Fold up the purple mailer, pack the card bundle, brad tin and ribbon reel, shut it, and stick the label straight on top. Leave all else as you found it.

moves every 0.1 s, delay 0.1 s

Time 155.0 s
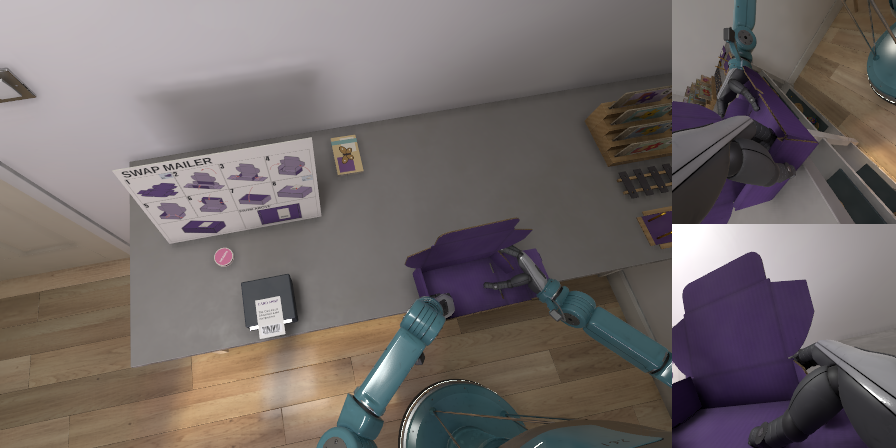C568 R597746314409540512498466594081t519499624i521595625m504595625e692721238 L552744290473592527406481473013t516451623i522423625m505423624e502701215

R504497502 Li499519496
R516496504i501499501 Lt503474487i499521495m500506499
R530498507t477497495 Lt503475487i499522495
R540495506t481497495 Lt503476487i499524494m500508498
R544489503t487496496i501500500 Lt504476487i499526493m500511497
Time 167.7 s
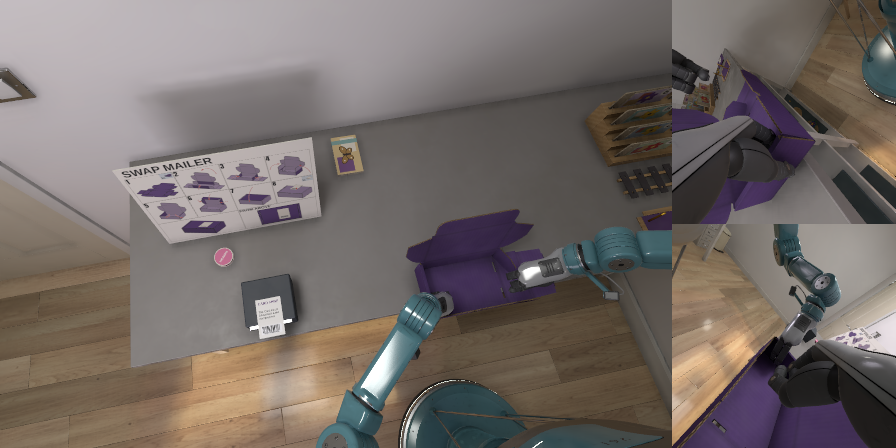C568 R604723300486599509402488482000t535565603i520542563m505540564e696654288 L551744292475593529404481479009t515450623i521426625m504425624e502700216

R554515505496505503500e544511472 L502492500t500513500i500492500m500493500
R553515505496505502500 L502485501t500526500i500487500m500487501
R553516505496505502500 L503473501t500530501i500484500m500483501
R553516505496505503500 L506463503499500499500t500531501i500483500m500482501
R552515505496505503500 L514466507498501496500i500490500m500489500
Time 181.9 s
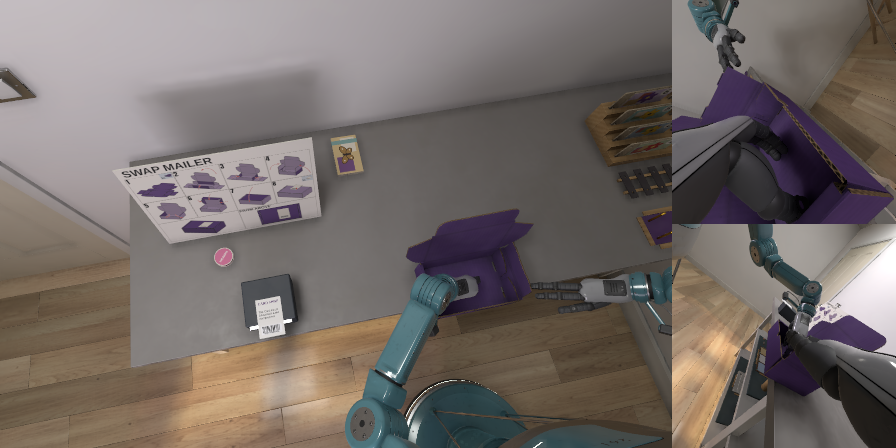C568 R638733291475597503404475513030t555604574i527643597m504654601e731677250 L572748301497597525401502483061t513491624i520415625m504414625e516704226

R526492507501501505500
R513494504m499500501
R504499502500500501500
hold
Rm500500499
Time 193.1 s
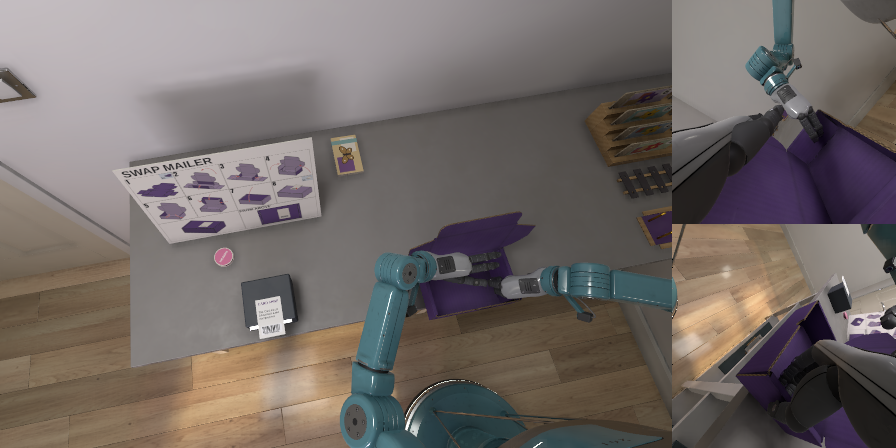C568 R606742303512592536402517488015t514531623i520561624m504562624e693696276 L567723308530592523406534489020t559399576i526372610m504357611e513699230

Lt476529519i497550447m501579444
Lt481520511i499514464m501532445
Lt487511504i500501488
Lt496505501i500500494m500500492
hold
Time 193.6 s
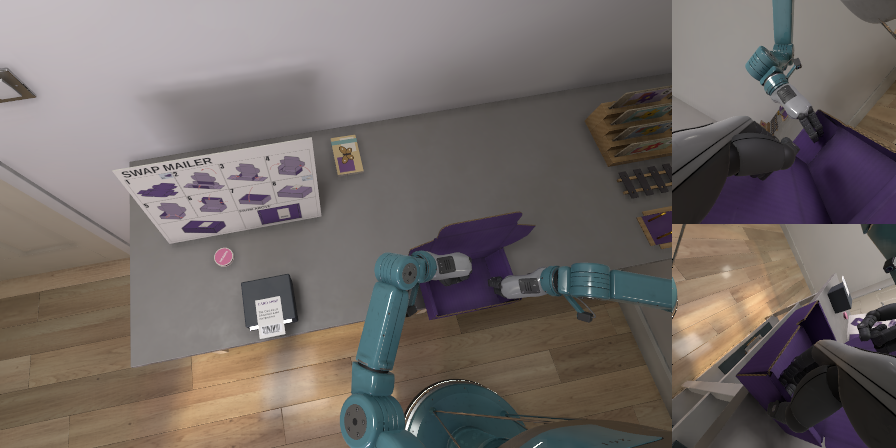C568 R606742303512592536402517488015t514531623i520561624m504562624e693696276 L567723308530592523406534489000t536432601i521459567m505460566e513699230

R504510500t504526490i500487496m501495498 Lt500502501m500500499
R504511500t503520493i501491497m501497499 Lt500501500
Rt503516495i501493498m500498499
R504512500t503513496i501495499m500499500 Lt499500500
R504512500t502511497i500496499m500499500
Rt502510497i500497499
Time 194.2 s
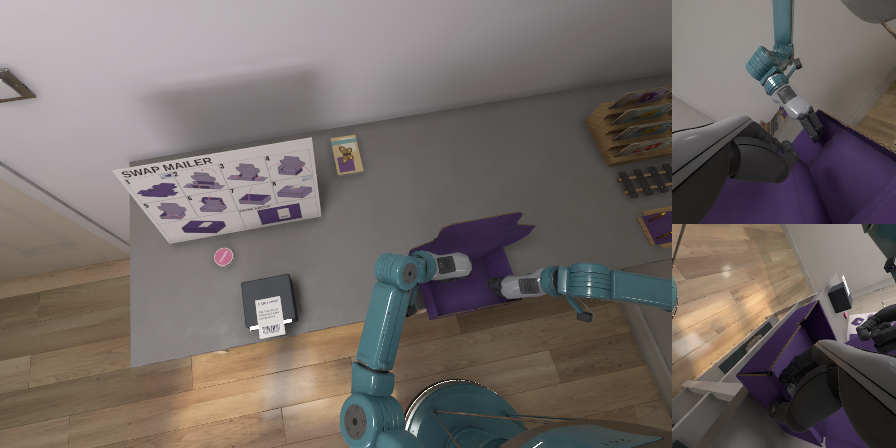C568 R606742303512592536402518488016t514531623i521562624m504562623e692696276 L567723308530592523406534489000t535435602i521458563m505460564e513699230

Rt502509498i500497500m500501500
Rt502508498i500498500
hold
Rt502507498m500499500
hold
Rt502506499i500497500
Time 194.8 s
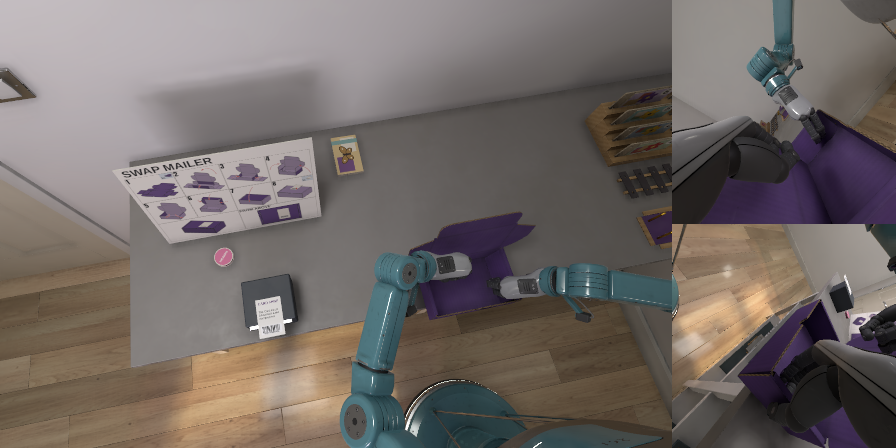C568 R606743303513592536402518488019t514530623i520564624m504564624e692696276 L567723308531592523406534489000t535435602i521458563m505460564e513699230

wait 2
Rt503515495i500491497m500496499
Rt504527489i500483493m500492497
Rt505532486i500479492m500490496
Rt505533486i500478492m501489496
hold
Rt504532485m500491497
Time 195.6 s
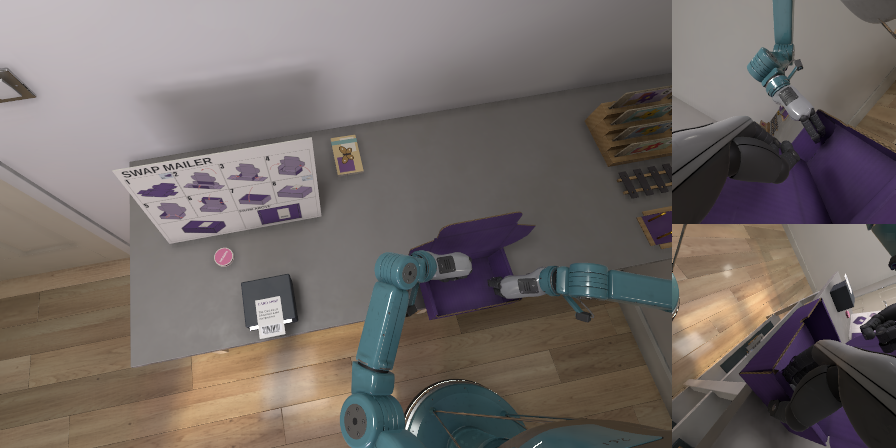C568 R607744303514592536402519489009t515535622i522558623m505559622e692696275 L568723308530593523406534489000t535435602i521458563m505460564e513699230

Rt504527487i498483493m500492498
hold
hold
hold
Rt503528487i495485493 L512503502
Rt503525489i495487494m500495498 L525507505
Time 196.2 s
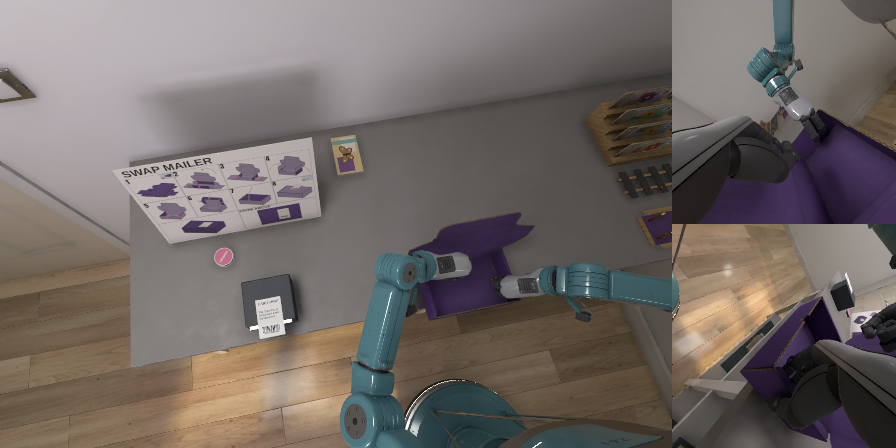C568 R606744303514592536402519489004t516537622i525555623m505556623e692696276 L567723308530593523406534489000t535435602i521458563m505460564e513699230

Rt503523490i496488495 L537511507
Rt503522491i498489495m500496498 L543512509
Rt504521492 L547513509
Rt504520492i499489496m500496499 L546513510
Ri499490496 L542517509
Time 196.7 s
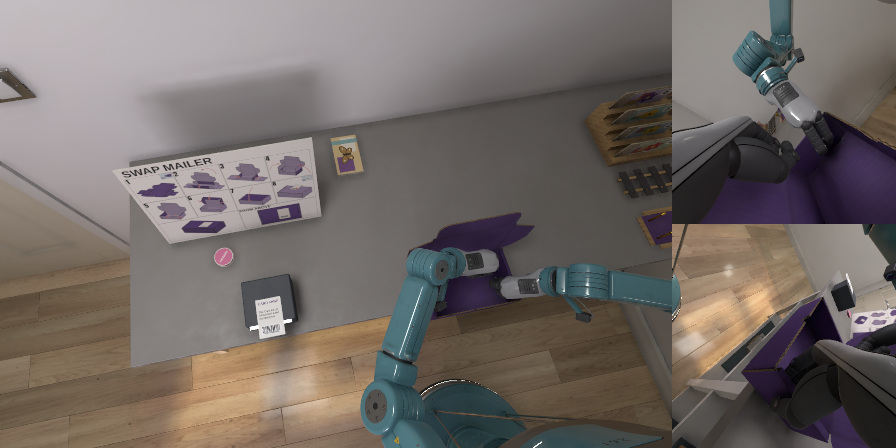C568 R607744303514592536403519489004t514537622i521556623m504557623e692696275 L584728311531593522406534489000t535435602i521458563m505460564e525701235

Rt504519492 L536520507
L522519504
Rt504518493 L508516502
L500514501
L498512500
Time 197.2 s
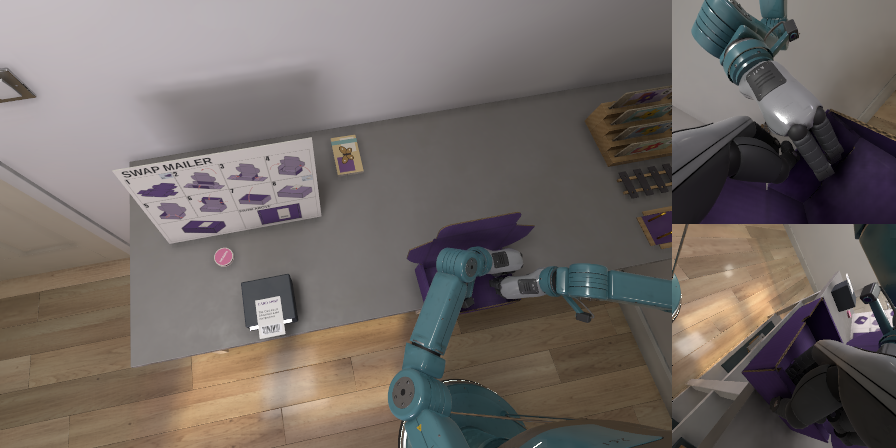C568 R607744303514592536403519489005t514537622i520556623m504557623e692696275 L602737314530593522406533489000t535435602i521458563m505460564e537703239

L497514500
L497516499t500503504
L497517499t500504505
L497518499
Lt499506507
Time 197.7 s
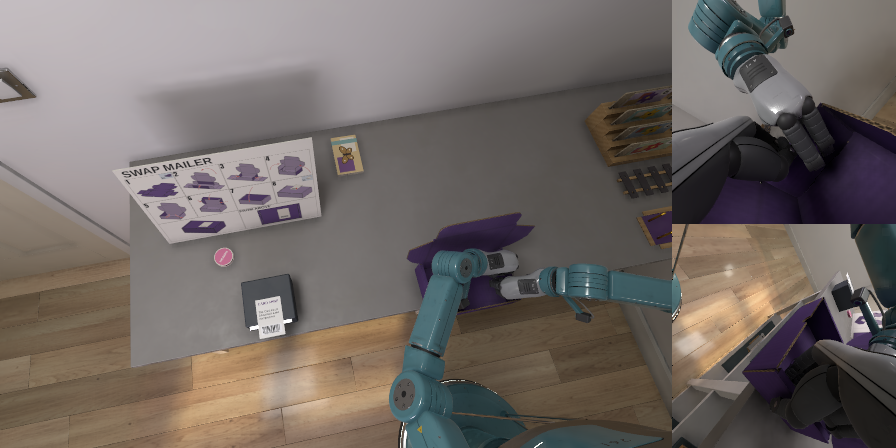C568 R607744303514592536403519489005t514537622i520556623m504557624e692696275 L601740314532592523407535489000t534430596i521457563m505460564e537703238

Lt499507509
Lt499508510
Lt499509512i499501500
R500501501500500500500 Lt499511513
Lt499512514
Rt504520493i500487495m500493497 Lt499513514
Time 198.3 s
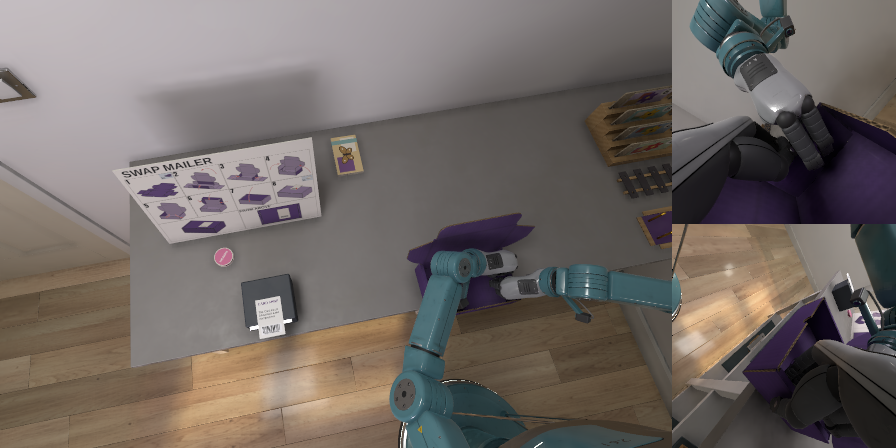C568 R607744303514592536403520489005t514537622i520557623m504557624e692696275 L601740314533592522407536489000t534430595i521457563m505460564e537703238

Lt499514515i500500499
R500501501 Lt499515516
Lt498516517
Lt498517518
Lt498518518
Rt503519493 Lt498520519
Rt502509497i499494498m500497499 L498513499
Rt500499500i500501500m500501500 L499507500t498521519i500500499
L500501500t498521518
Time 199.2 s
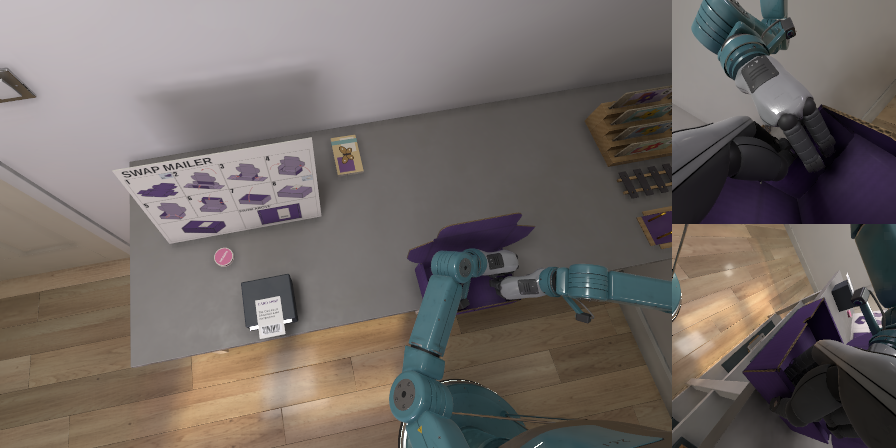C568 R607744303514592536403519489005t514537623i521557624m504557624e692696275 L601739314533592522407536489000t534431599i521456563m505460564e537703238

Rt500499500i500502500m500502500 L500496501t499521516
Rt500498500i500502500m500502500 L491488500t499520513
Rt500497500i500503500m500503500 L476478496t499518510
Rt501490501i500511501m500510501 L472476493500499502500t500510504i500501501
Rt501485501i500516501m500515501 L478482491499499503500t501489492
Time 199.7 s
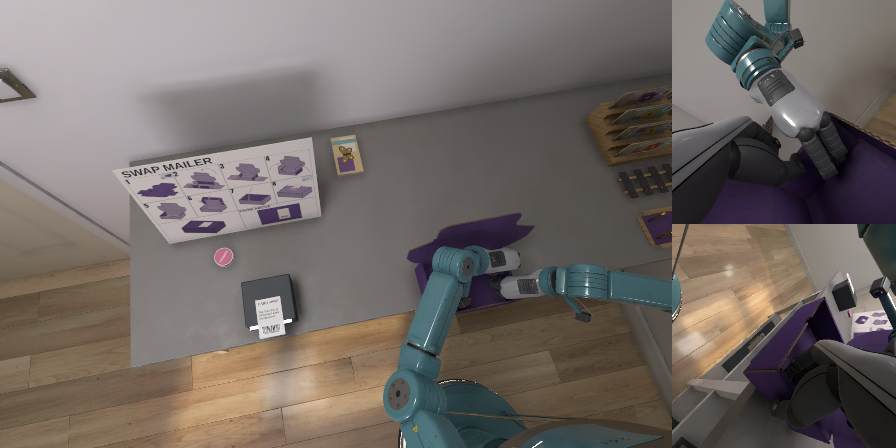C568 R607744303514592536403519489012t513534623i521560624m504560624e692697275 L598732313531593522407534488000t533452617i521456562m505460564e533702238

Rt501481501i500519501m500518501 L480488487498499506500t502483488i500501501
Rt501481500i500517500m501517500 L473488482497499509500t501485488i500501501
L468486478496499511500t500492493
Rm500506500 L467485477495498512500t500495495
L472487480496498510500
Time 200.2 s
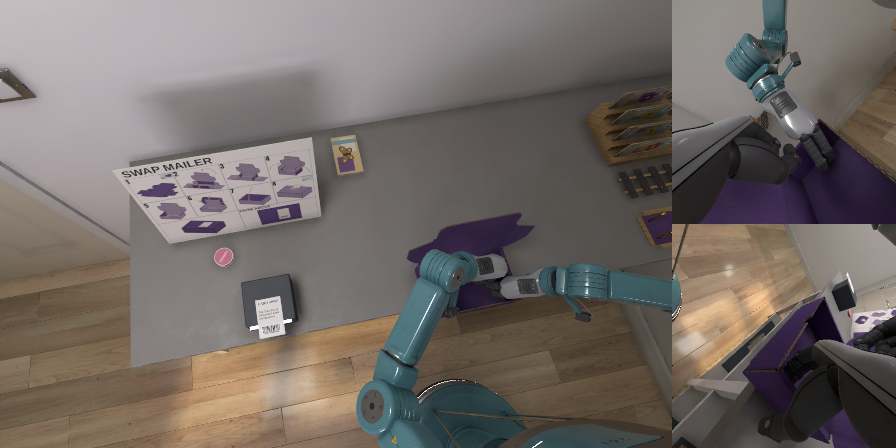C568 R607744303514592536403519489060t515510624i521585625m504584625e692696275 L583724305518596519403521485000t535437605i521458563m505460564e520699234

Rm500501500 L479490486497499507500
R499497500 L488494492498500504500
R499491499499500500500 L496497497499500502500
R498478499 L500498500
R498465499 L500498501
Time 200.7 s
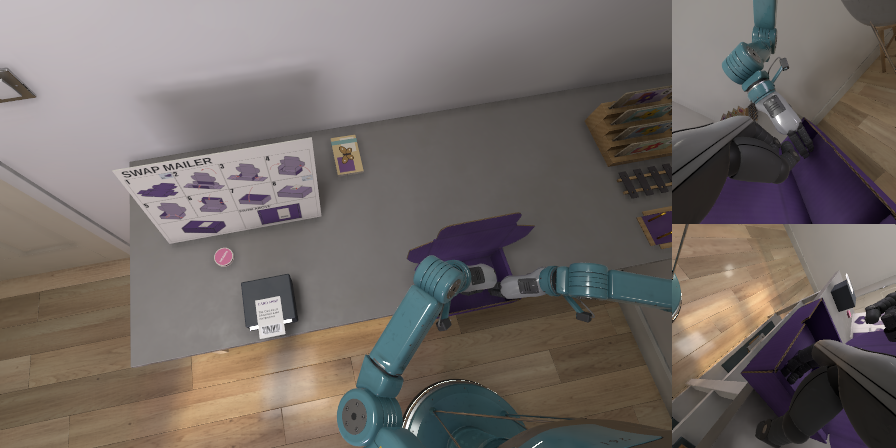C568 R606742303514592536403519489064t515507624i521586625m504586625e692696276 L573719298506599516402509482000t535435603i521458563m505460564e512696232

R501458500498500503500 L500498501501499500500
R506459501496499506500 L500497500
R511464501493498510500 L500496500501499501500
R514470502491498514500 L500494501501499501500
R516474502490498516500 L501494501501499501500
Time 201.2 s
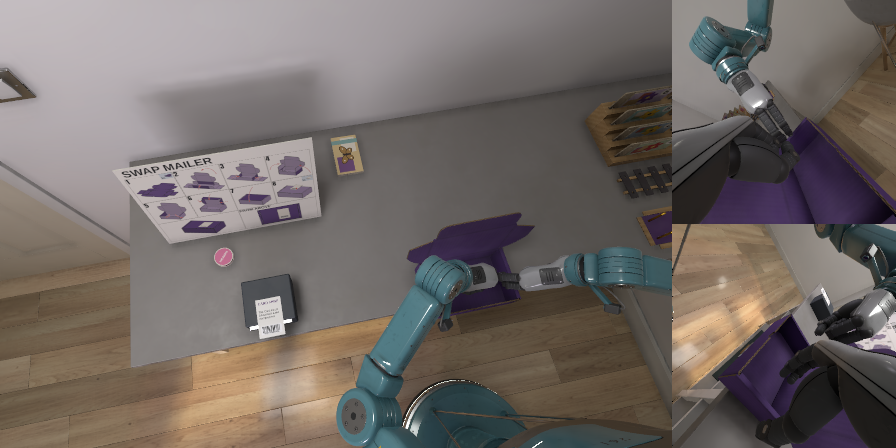C568 R608722302505595530401510486064t515507624i521586625m504586625e697688279 L573717299505598517402508481000t535435603i521458563m505460564e512695232

R516474502490498516500 L501494500501499501500
R516475502490498516500 L500493500502499501500
R516475503490498516500 L499492501502498502500
R516475503490497516500 L500491501502498502500
R516475502490497516500 L501491501502498501500
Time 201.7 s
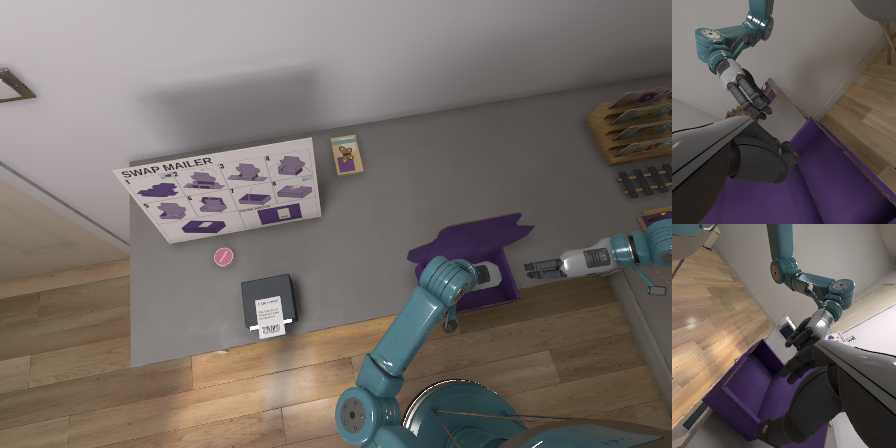C568 R615709303478597515403481484064t515507624i521586625m504586625e711684272 L573714299503598520402507480000t535435603i521458563m505460564e511694233

R515476502489498516500 L500490501502498501500
R515476502489498516500 L499489501502498502500
R513478504489499515500 L500489501502498502500
R509480506488501514500 L501489502502498502500
R504482508486503512500 L500489502502498502500
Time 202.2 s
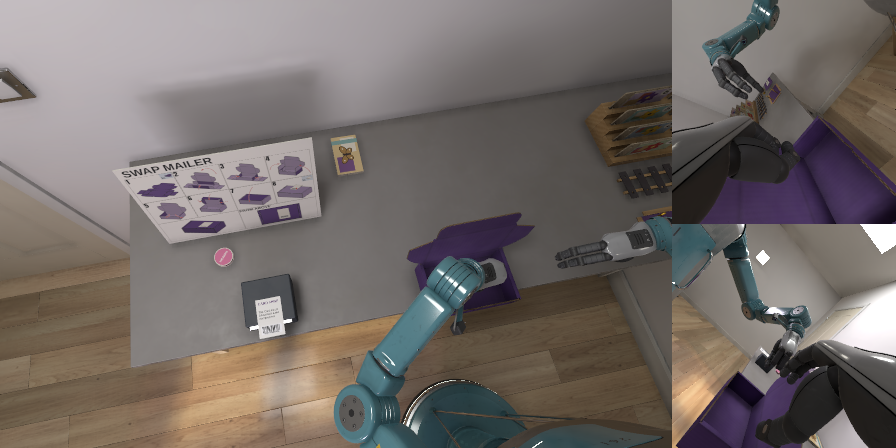C568 R622696303450587496414450486064t515507624i521586625m504586625e718684266 L573709300499597523403505476000t535435603i521458563m505460564e511692234

R500483511485505510500 L500489501502498502500
R498485512484506509500 L500489501503498502500
R498485513484506509500 L500490501
R498486513484506509500 L500491501502498501500
R497486513484506509500e497502502 L500491501502498501500
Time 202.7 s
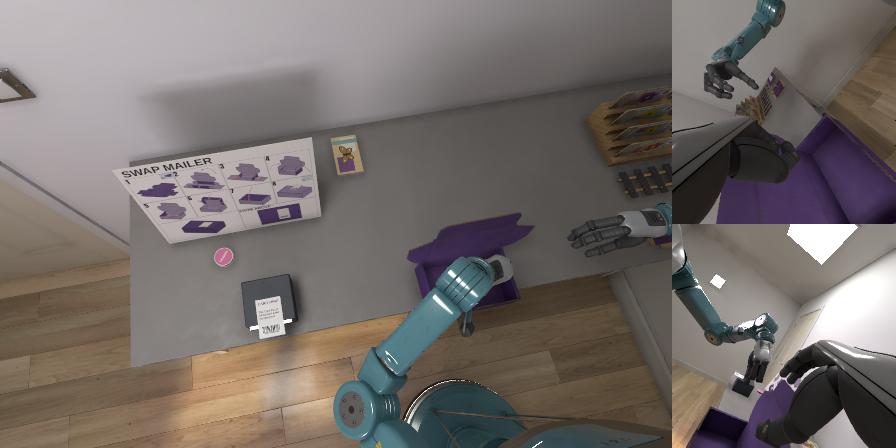C568 R623685309431569478428431511064t515507624i521586625m504586625e715687266 L573702300494596528404502473000t535435603i521458563m505460564e510689236

R497486512484506508500e498501501 L500491501502499502500
R498486512484506508500 L500492501502499502500
R498486512484506509500 L501494501
R497486512484507509500 L501494500501499501500
R497486512485507509500e494510498 L500494501
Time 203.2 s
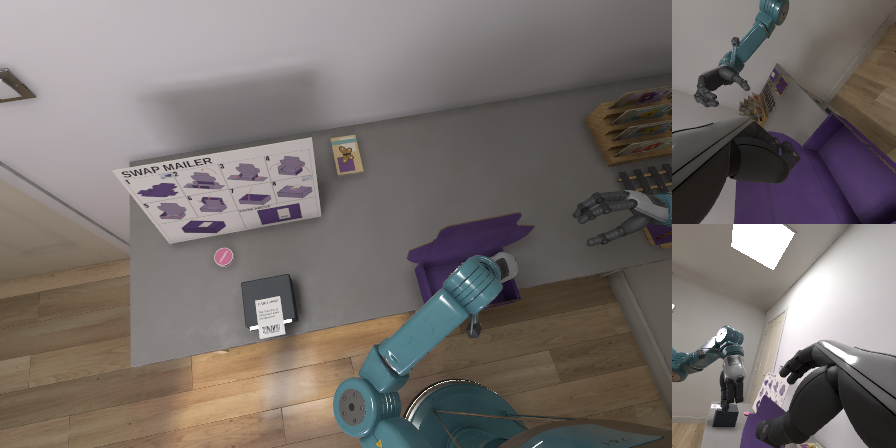C568 R621676315418548469443428540064t515507624i521586625m504586625e713689266 L573698301491595531405501470000t535435603i521458563m505460564e511687237

R497486511485506509500e492513497 L500495501501499500500
R497487511484506508500e491513497 L500496500501499500500
R497487511485506508500e494510498 L500497500501499501500
R498490508488505507500e497506498 L500498500
R499493506492504505500
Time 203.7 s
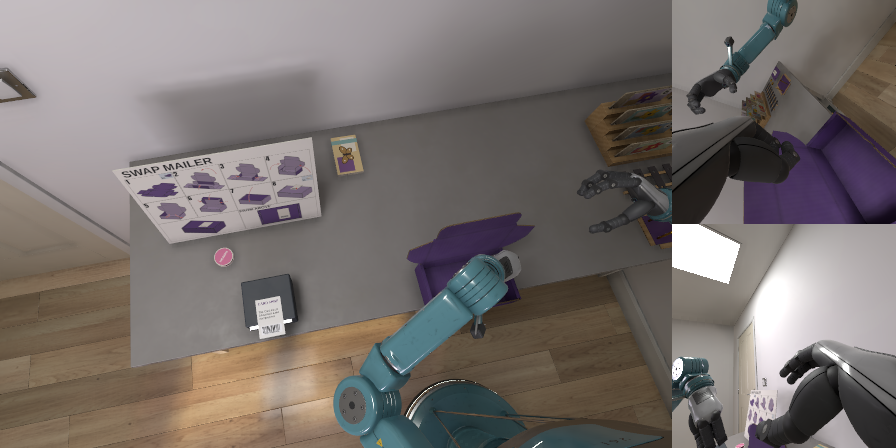C568 R619668321409527468458435563064t515507624i521586625m504586625e710694265 L573695301490594532405500469000t535435603i521458563m505460564e511685238

R499495503496502502500 L500499500
hold
hold
R500501500500500500500
hold
R500500500 L500499500
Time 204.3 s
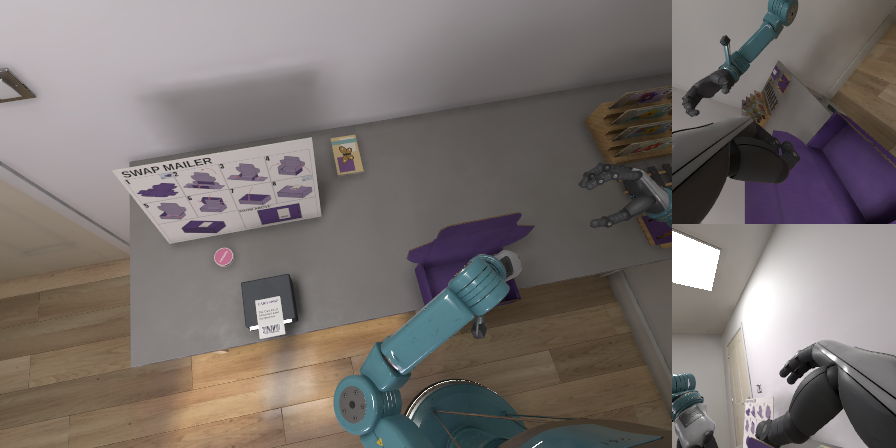C568 R619665323406519470465440572064t515507624i521586625m504586625e710695265 L573695301489594532405500468000t535435603i521458563m505460564e511685238

hold
R500500499 L500499500
hold
hold
hold
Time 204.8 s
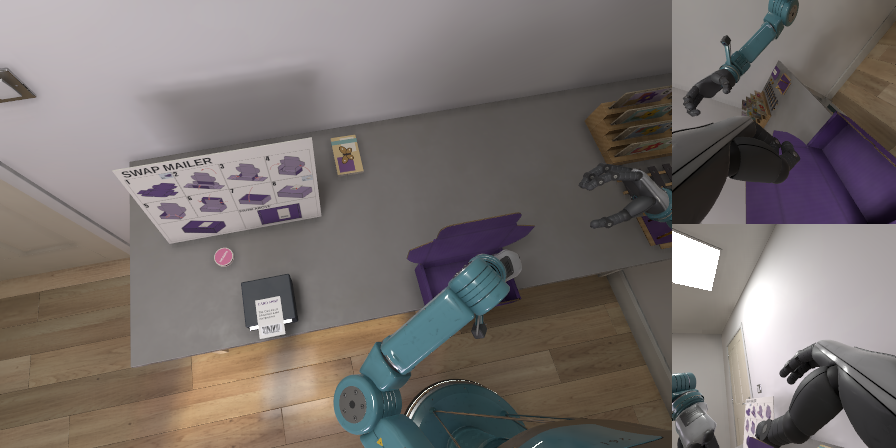C568 R619665323406519470465440572064t515507624i521586625m504586625e710695265 L573694301489594532405500468000t535435603i521458563m505460564e511685238

Lt499502501i500503505m500500501
Lt498514511i500506527m500501514
Lt491544523i501485554m499487543
Lt486555521i503445556m499453557
Lt488557508i502436535m499442543
Lt488538498i500451505m500453517
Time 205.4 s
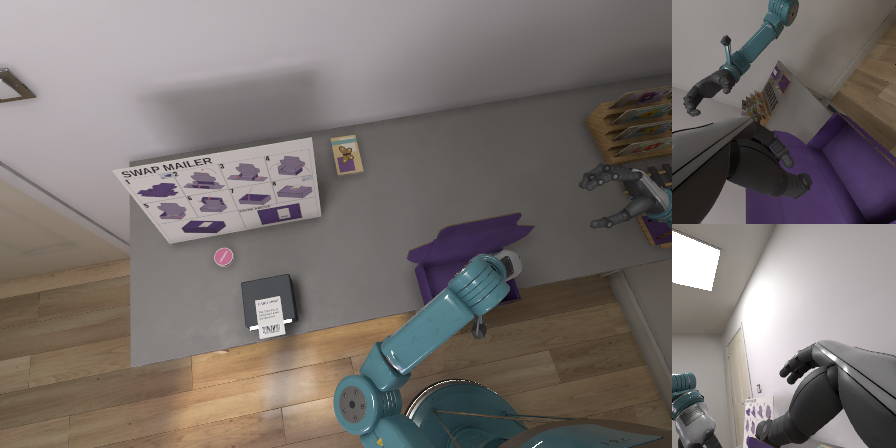C568 R619665323406519470465440572064t515507624i521586625m504586625e710695265 L573694301489594532405500468036t525482627i522428626m504435618e511685238

Lt492522496i498479496m500474501
Lm500486500
hold
Lm500496500
hold
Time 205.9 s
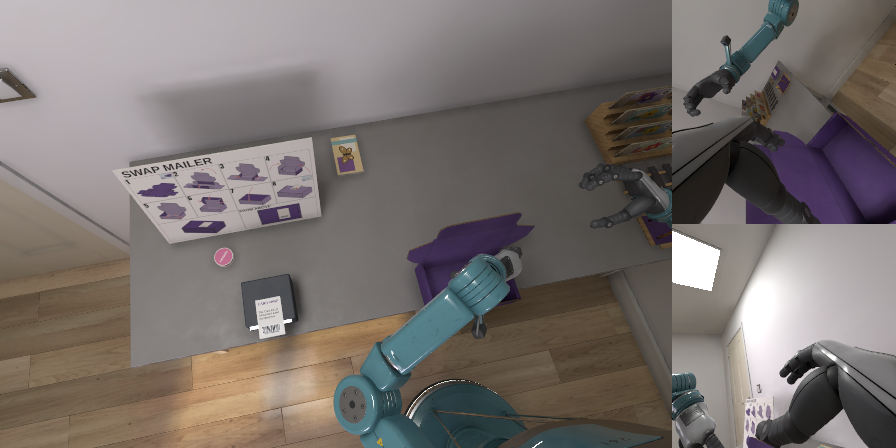C568 R619665323406519470465440572064t515507624i521586625m504586625e710695265 L573694301489594532405500468096t515512623i521397625m504394626e511685238

R500505501e494512499 L500505500e497502500
R500512501e488526499 L500512500e496510502
R499520501499500500500e487535499 L500519501e497519504
R500524502e487538499 L500525501e497524504
R500527501e487538498 L500527500e496526503
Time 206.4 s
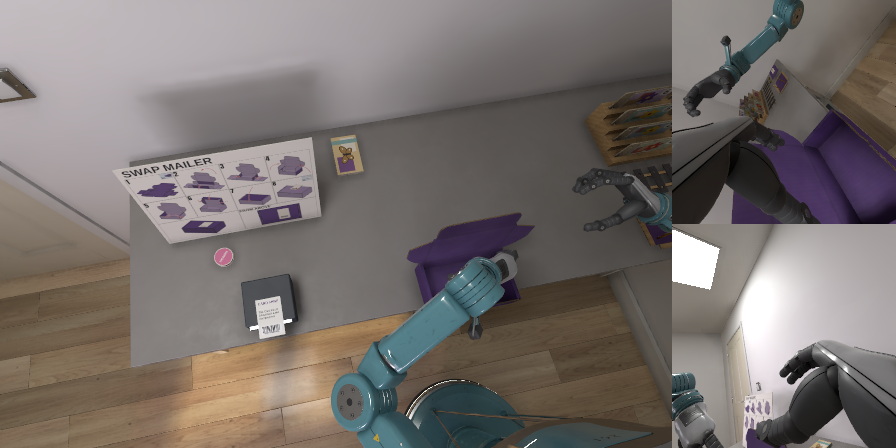C568 R619670323406519470465440572064t515507624i521586625m504586625e706704264 L573699301489594532405500468096t515512623i521397625m504393625e510689239

R500526500e490534499 L499526500e497525503
R500522500e493530500 L499523500e497523504
R500520500e494528501 L500520500e497522506
R500520500e495528501 L500519500e497522506
R500521500e495528501 L500521500e497522506
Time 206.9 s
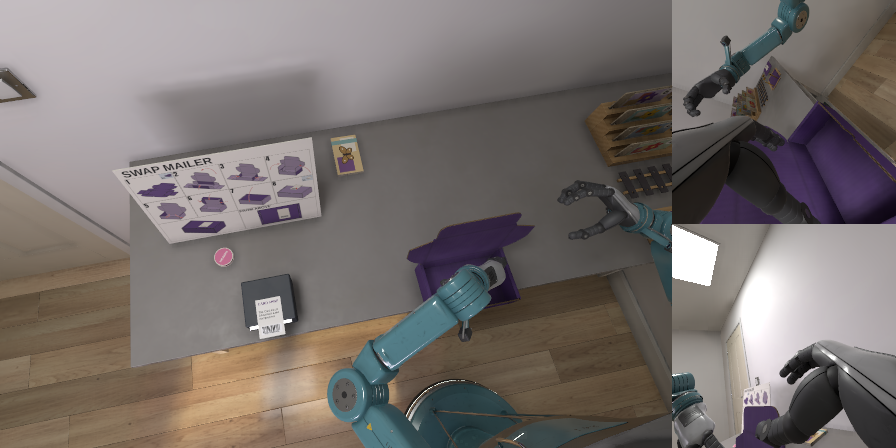C568 R619685323406519470465440572064t515507624i521586625m504586625e701722264 L573714302489594532405500468096t515512623i521397625m504393625e508702241

R500519500e495527502 L500520500e497522507
R500519500e495527502 L501519500e497522507
R500519500e494528501 L500519500e497521507
R500518499e494527501 L500518500e496520507
R500513498e495525503 L500513499e496517509
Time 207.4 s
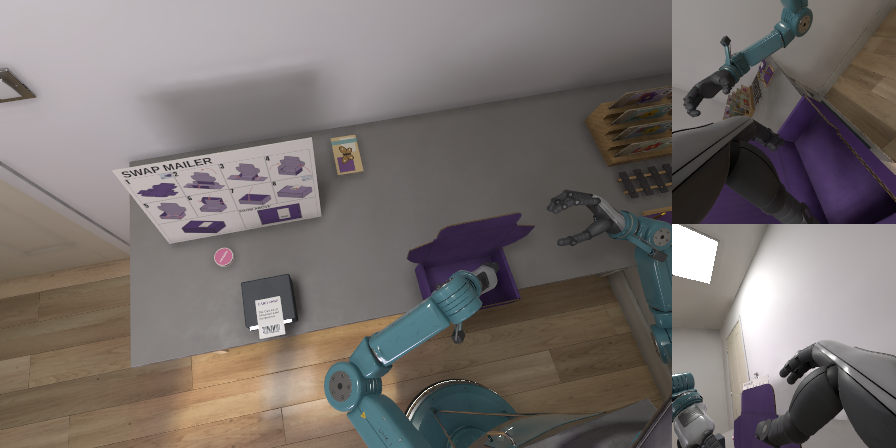C568 R619696323406519470465440572064t515507624i521586625m504586625e698737265 L573725302489594532405500468096t515512623i521397625m504393625e506715244

Re495516503 Le497509507
R500500499
hold
hold
R500502501500500500500 L500502500
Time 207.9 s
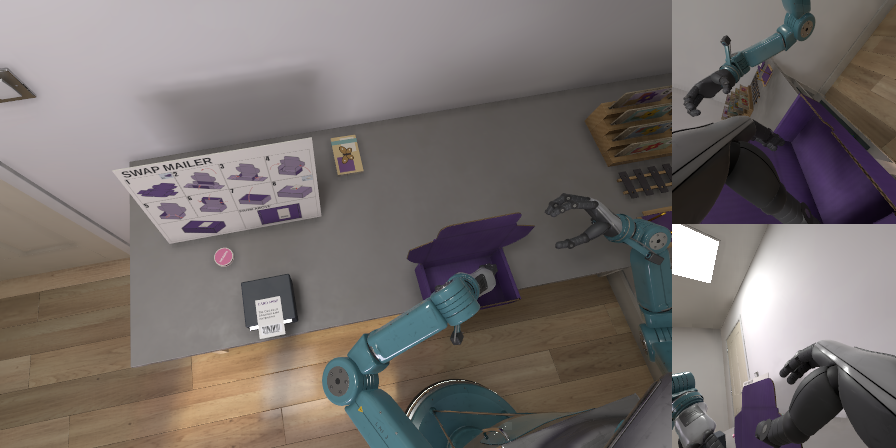C568 R619697323406519470465440572064t515507624i521586625m504586625e696744266 L573726301489594532405500468096t515512623i521397625m504393625e505719247

Rt500503500i500498500m500499500 Lt500495501i501500500m500501500
R499500501t500508500i500493500m500493500 L500505500t500489501i500506500m500507500
R498501502t500514500i500487500m500488500 L500512501t500485501i500511500m500512500
R498501504i500489500m500488500 L500522502t500487500i500510500m500512500
R497501505t500506500i500496500m500499500 L500530502t500495500i500510500m500512500
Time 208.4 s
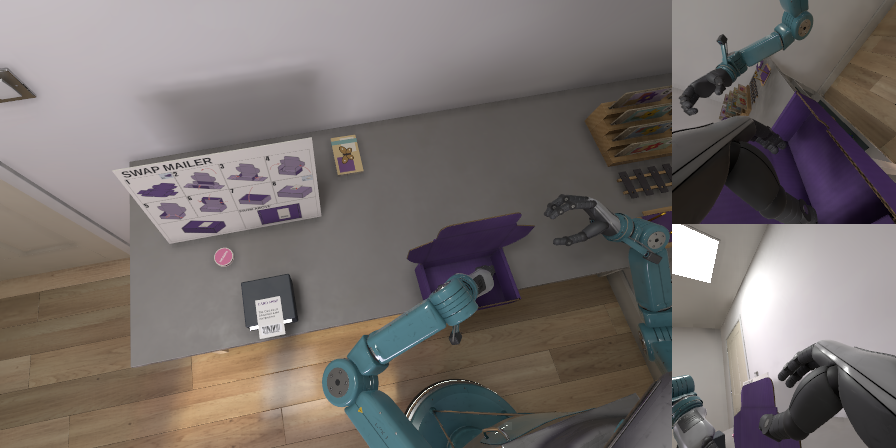C568 R618698323406519470465440572045t515517624i521577625m504577625e696744266 L573730302489594532405500468080t515499624i521406626m504403625e505720246

R497501506t500497500m500499500 L501533501t500495500i500505500m500505500
R497501506t500501500i500498500m500498500 L501532501i500504500m500505500
R497501506t501512498i500491499m500494499 L500528501t500494500i501500500m500501500
R496501506t500499500i501500500m500499500 L500524500t500499500
R497501505t500501500i500499500m500499500 L500518500i500501500m500502500
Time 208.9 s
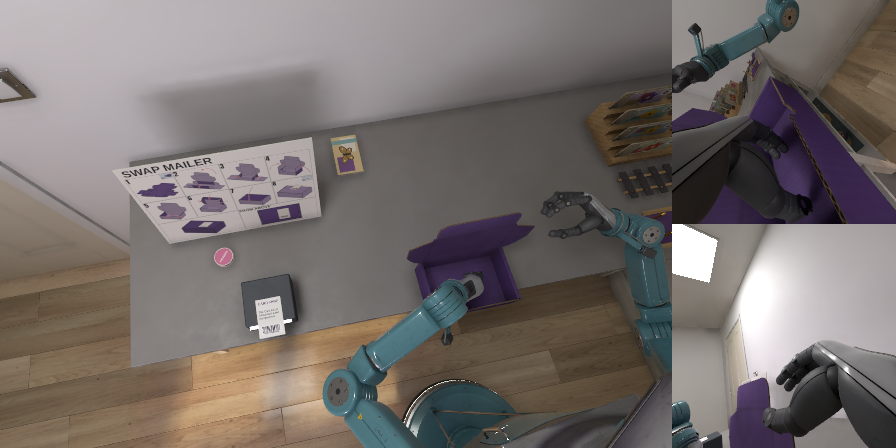C568 R617698327406519470465440572031t516525623i521569625m504572625e694743269 L573746302489594532405500468064t516492624i521413626m504411625e505728240

R497500504t499496501i500503500 L499513500
R489503502i500501500 L498514500
R477506499
R470507496 Li502499500
R467507494
